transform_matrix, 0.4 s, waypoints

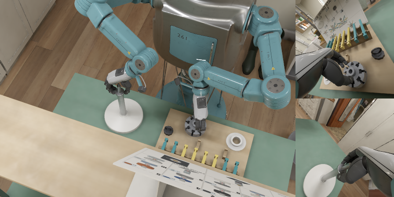R 470 -177 202, 1 0 -100, 23 -97 0, 30, tips 14 22 124, 21 68 125, 4 67 124. L 412 125 69, 0 0 -100, -86 -50 0, 41, tips 15 -18 124, 21 -75 125, 5 -75 125. Base. Camera 1098 232 1400, -46 -21 -86, -38 92 -2
right matrix: 0.973 0.230 0.009 0.470 0.230 -0.973 0.004 -0.177 0.009 -0.002 -1.000 0.202; gripper: 0.030; thumb: 0.014 0.022 0.124; index: 0.021 0.068 0.125; middle: 0.004 0.067 0.124
left matrix: 0.503 -0.865 0.004 0.412 -0.865 -0.503 -0.001 0.125 0.003 -0.002 -1.000 0.069; gripper: 0.041; thumb: 0.015 -0.018 0.124; index: 0.021 -0.075 0.125; middle: 0.005 -0.075 0.125
base: 0.000 0.000 0.000

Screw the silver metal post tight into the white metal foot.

right matrix: 0.898 0.441 -0.002 0.470 0.441 -0.898 0.004 -0.178 0.000 -0.004 -1.000 0.202; gripper: 0.037; thumb: 0.013 0.018 0.124; index: 0.021 0.074 0.125; middle: 0.004 0.073 0.124
left matrix: 0.503 -0.865 0.003 0.412 -0.865 -0.503 -0.001 0.125 0.002 -0.002 -1.000 0.068; gripper: 0.042; thumb: 0.016 -0.018 0.124; middle: 0.005 -0.074 0.125
